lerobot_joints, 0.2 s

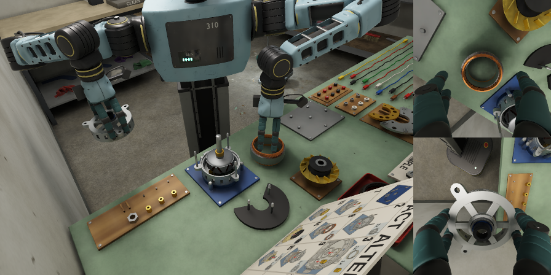R joints 88 85 -68 139 -75 103 -154, 313 -278 201, 0 0 -100, 87 49 0, 101, tips 19 -58 132, 19 59 132, -19 59 132, -19 -59 132. L joints 113 53 -118 136 -87 74 58, 329 158 95, 0 0 -100, 94 -35 0, 112, tips 19 66 131, 19 -66 131, -19 -66 131, -19 66 131. Torso joints 699. Base. Camera 917 -51 611, -76 3 -65, 11 99 -9
{"right_j1.pos": 88.1, "right_j2.pos": 84.5, "right_j3.pos": -68.2, "right_j4.pos": 138.8, "right_j5.pos": -74.8, "right_j6.pos": 103.0, "right_j7.pos": -153.5, "right_grip.pos": 91, "right_thumb_x.pos": 19.0, "right_thumb_y.pos": -58.4, "right_thumb_z.pos": 131.9, "right_index_x.pos": 18.6, "right_index_y.pos": 59.2, "right_index_z.pos": 131.9, "right_middle_x.pos": -18.6, "right_middle_y.pos": 59.2, "right_middle_z.pos": 131.8, "right_ring_x.pos": -18.6, "right_ring_y.pos": -58.7, "right_ring_z.pos": 131.9, "left_j1.pos": 113.2, "left_j2.pos": 53.3, "left_j3.pos": -117.8, "left_j4.pos": 136.2, "left_j5.pos": -86.7, "left_j6.pos": 74.2, "left_j7.pos": 58.5, "left_grip.pos": 100, "left_thumb_x.pos": 18.6, "left_thumb_y.pos": 66.4, "left_thumb_z.pos": 131.4, "left_index_x.pos": 18.6, "left_index_y.pos": -65.7, "left_index_z.pos": 130.7, "left_middle_x.pos": -18.6, "left_middle_y.pos": -66.3, "left_middle_z.pos": 131.3, "left_ring_x.pos": -18.6, "left_ring_y.pos": 66.3, "left_ring_z.pos": 130.8, "t1.pos": 698.8, "forward.pos": 0.0, "left.pos": 0.0, "turn_left.pos": 0.0}

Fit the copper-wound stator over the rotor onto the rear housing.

{"right_j1.pos": 88.2, "right_j2.pos": 84.5, "right_j3.pos": -68.1, "right_j4.pos": 138.8, "right_j5.pos": -74.7, "right_j6.pos": 103.1, "right_j7.pos": -153.5, "right_grip.pos": 77, "right_thumb_x.pos": 17.6, "right_thumb_y.pos": -29.0, "right_thumb_z.pos": 133.9, "right_index_x.pos": 20.6, "right_index_y.pos": 11.2, "right_index_z.pos": 130.9, "right_middle_x.pos": -16.6, "right_middle_y.pos": 12.2, "right_middle_z.pos": 130.8, "right_ring_x.pos": -16.6, "right_ring_y.pos": -13.7, "right_ring_z.pos": 130.9, "left_j1.pos": 109.0, "left_j2.pos": 51.4, "left_j3.pos": -122.6, "left_j4.pos": 135.3, "left_j5.pos": -94.3, "left_j6.pos": 69.4, "left_j7.pos": 60.7, "left_grip.pos": 100, "left_thumb_x.pos": 18.8, "left_thumb_y.pos": 67.2, "left_thumb_z.pos": 131.3, "left_index_x.pos": 18.6, "left_index_y.pos": -65.8, "left_index_z.pos": 130.6, "left_middle_x.pos": -18.6, "left_middle_y.pos": -65.9, "left_middle_z.pos": 131.3, "left_ring_x.pos": -18.6, "left_ring_y.pos": 66.4, "left_ring_z.pos": 130.7, "t1.pos": 699.1, "forward.pos": 0.1, "left.pos": -0.2, "turn_left.pos": 0.0}
